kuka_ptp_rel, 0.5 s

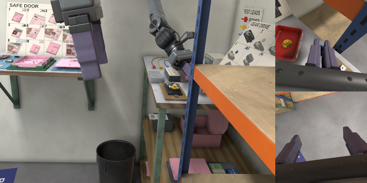R joints 30 80 -43 104 -67 -11 -94, 420 -477 1026, 20 6 -98, 34 -94 1, 94. L joints 46 32 -101 81 16 -22 -113, 553 57 878, 70 -46 -54, -55 -84 0, 10. Torso joints 576. Base. Camera 625 -873 1136, -29 90 -34, 95 32 5

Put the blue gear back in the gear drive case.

R: PTP_REL {A1 0.07, A2 -0.06, A3 0.03, A4 -0.10, A5 -0.07, A6 -0.01, A7 -0.06}
L: PTP_REL {A1 -1.96, A2 3.06, A3 -5.14, A4 6.70, A5 5.67, A6 0.44, A7 -5.03}
L: GRIP(7.1)
